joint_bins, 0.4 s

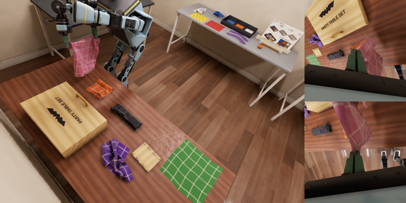R joints 132 -10 -76 73 93 -84 84, 460 200 337, 17 35 -92, 6 -94 -35, 2. L joints 139 12 -100 51 86 -102 -6, 670 202 343, 20 35 -92, -59 -70 -40, 2. Torso joints 401. Base. Camera 1092 1105 1005, -57 -30 -76, -64 75 19

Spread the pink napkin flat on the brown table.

127 124 128 124 126 131 128 1 128 132 127 132 126 127 127 0 128 128 128 128
